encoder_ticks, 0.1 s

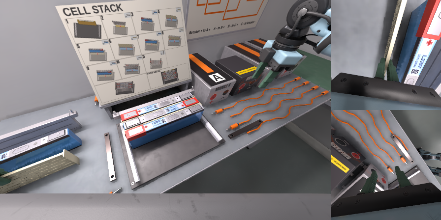R joints 130 51 -95 81 -82 98 -55, 564 -362 187, 1 0 -100, -100 7 -1, 50. L joints 133 114 -106 136 85 -95 -40, 253 473 66, 0 0 -100, 90 44 0, 8. Torso joints 420. Base. Head 0 50. Camera 184 0 461, 64 0 -77, 0 -100 0
3527,2626,972,2973,1113,3160,1418,50,3561,3341,837,3598,3018,966,1590,8,420,0,0,2048,2048,2617

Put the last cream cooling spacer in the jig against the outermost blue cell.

3527,2627,972,2973,1113,3160,1418,50,3566,3338,867,3600,3043,941,1594,0,420,0,0,2048,2048,2617
